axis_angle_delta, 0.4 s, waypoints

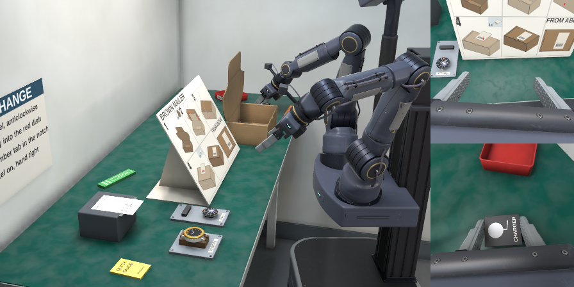R 366 -385 26, 51 -39 -77, -61 -79 0, 58. L 412 385 170, 66 -27 -71, -37 -93 0, 110. Base. Camera 565 1830 766, 0 -92 -39, -100 0 0

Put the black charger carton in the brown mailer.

right position: -0.3 1.4 4.7; rotation: 0.13 -0.97 0.19 4.7; gripper: 5.3
left position: -0.1 0.0 0.0
base: 0.0 0.0 0.0
